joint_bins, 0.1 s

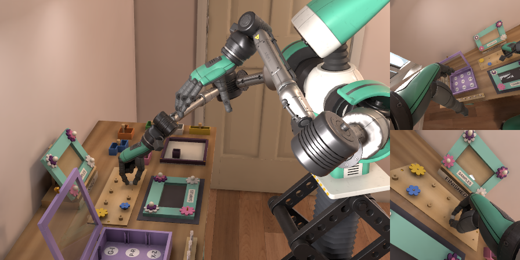R joints 66 44 -75 94 34 -64 64, 593 -172 828, 3 1 -100, 99 -11 3, 1, tips 15 35 124, 16 58 125, 7 44 68, -10 40 60, -21 40 55. L joints 110 49 -63 122 81 -105 68, 419 125 1188, 0 0 -100, -100 0 0, 96, tips 15 12 123, 21 -106 124, 4 -106 125, -13 -107 122, -28 -104 102. Torso joints 251. Camera 616 1190 1617, -15 -90 -41, -99 15 2

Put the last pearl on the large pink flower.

130 128 130 133 129 122 129 0 128 128 128 128 128 128 128 128 127 128 129 127 128 128 128 128 128 128 128 128 128 128 255 128 128 128 128 128 128 128 128 128 128 128 128 128 128 128 128
